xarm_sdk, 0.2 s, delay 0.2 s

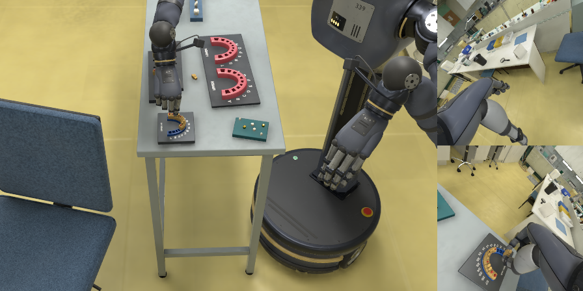R 545 -249 96, -1 -1 -100, 54 84 -1, 3, tips 16 34 124, 16 60 126, 7 44 69, -10 41 61, -22 40 55. L 534 298 334, 0 0 -100, -100 0 0, 96, tips 15 12 123, 21 -106 124, 4 -106 125, -13 -107 122, -28 -104 102. Base. Camera 1223 611 1178, -47 -46 -75, -73 69 3
right.set_servo_cartesian([544.7, -248.9, 96.2, -179.3, 0.1, 147.0])
right.set_gripper_position(25)
right.move_thumb(15.8, 34.0, 124.0)
right.move_index(15.5, 59.9, 125.7)
right.move_middle(6.7, 43.7, 68.5)
right.move_ring(-10.0, 41.3, 60.7)
right.move_little(-21.6, 40.4, 54.9)
left.set_servo_cartesian([533.5, 297.9, 334.1, 180.0, 0.0, -89.9])
left.set_gripper_position(850)
left.move_thumb(15.0, 12.0, 123.1)
left.move_index(21.1, -105.7, 124.2)
left.move_middle(4.0, -106.2, 125.3)
left.move_ring(-12.6, -106.9, 121.5)
left.move_little(-28.2, -104.4, 102.2)
base.move(0.0, 0.0, 0.0)

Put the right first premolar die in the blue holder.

right.set_servo_cartesian([549.1, -229.4, 71.2, -179.7, 0.0, 171.6])
right.set_gripper_position(2)
right.move_thumb(16.5, 37.5, 123.1)
right.move_index(15.7, 56.6, 124.8)
right.move_middle(6.6, 43.8, 68.0)
right.move_ring(-10.2, 41.7, 60.7)
right.move_little(-20.8, 40.4, 54.2)
left.set_servo_cartesian([533.6, 297.8, 334.0, 180.0, 0.0, -90.0])
base.move(0.2, -0.1, 0.0)
